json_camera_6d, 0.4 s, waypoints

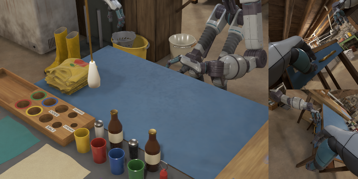R -111 -405 2289, 3 84 55, 63 41 -66, 79, tips 21 8 153, 30 107 155, 6 107 155. L 188 -97 2078, -82 48 33, 58 69 43, 15, tips 21 -41 153, 30 -75 155, 6 -76 155. Base. Camera 1805, -3 -83 -55
{"right": {"position": [-0.111, -0.405, 2.289], "rotation": [0.777, -0.362, 0.515, 0.629, 0.413, -0.659], "gripper": 0.079, "thumb": [0.021, 0.008, 0.153], "index": [0.030, 0.107, 0.155], "middle": [0.006, 0.107, 0.155]}, "left": {"position": [0.188, -0.097, 2.078], "rotation": [0.022, -0.543, 0.839, 0.578, 0.692, 0.433], "gripper": 0.015, "thumb": [0.021, -0.041, 0.153], "index": [0.030, -0.075, 0.155], "middle": [0.006, -0.076, 0.155]}, "base": [0.000, 0.000, 0.000]}

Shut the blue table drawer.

{"right": {"position": [-0.112, -0.404, 2.289], "rotation": [0.773, -0.366, 0.518, 0.634, 0.413, -0.654], "gripper": 0.080, "thumb": [0.021, 0.008, 0.153], "index": [0.030, 0.107, 0.155], "middle": [0.006, 0.107, 0.155]}, "left": {"position": [0.182, -0.090, 2.073], "rotation": [0.024, -0.553, 0.833, 0.583, 0.684, 0.438], "gripper": 0.016, "thumb": [0.021, -0.041, 0.154], "index": [0.030, -0.075, 0.155], "middle": [0.006, -0.077, 0.156]}, "base": [0.000, 0.000, 0.000]}
